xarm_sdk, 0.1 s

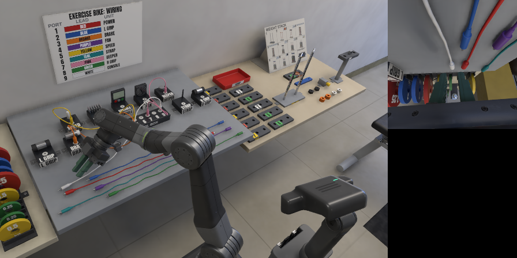R 548 307 54, -7 75 -65, -99 -11 -1, 19. Base. Camera -215 483 974, 54 -50 -68, -60 -79 12
arm.set_servo_cartesian([548.0, 306.8, 53.5, -179.0, 49.2, -83.0])
arm.set_gripper_position(145)
base.move(0.0, 0.0, 0.0)

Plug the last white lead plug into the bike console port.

arm.set_servo_cartesian([548.2, 311.2, 48.3, -179.4, 49.9, -84.4])
base.move(-0.1, 0.0, 0.0)
